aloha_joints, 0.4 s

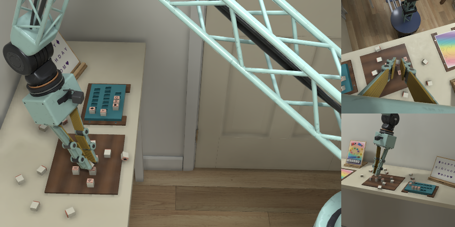R joints 31 57 94 -2 49 -4, 639 -377 74, -31 16 -94, 43 90 1, 17. Torso joints 244. Base. Camera 406 424 1035, 1 -71 -70, -100 -2 1
[0.542, 1.002, 1.646, -0.035, 0.849, -0.070, 0.10, 0.244, 0.000, 0.000, 0.000]

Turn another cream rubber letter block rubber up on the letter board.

[0.545, 0.951, 1.749, -0.100, 0.612, -0.275, 0.05, 0.244, 0.000, 0.000, 0.000]
